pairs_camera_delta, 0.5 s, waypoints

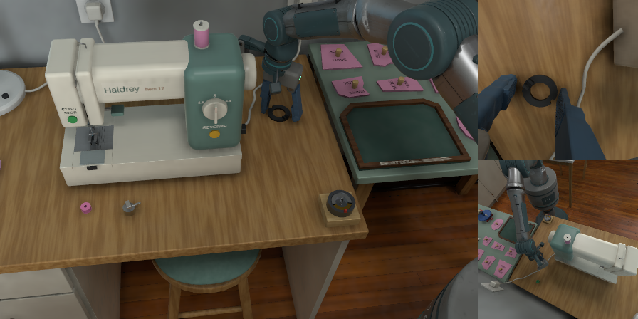R 73 -134 1184, -11 62 78, -93 -35 15, 69. Camera 833, 4 -64 -77

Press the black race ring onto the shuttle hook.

position x=+0 y=+0 z=+0 rotation rx=+0.0 ry=-0.2 rz=-0.2 grip=-20
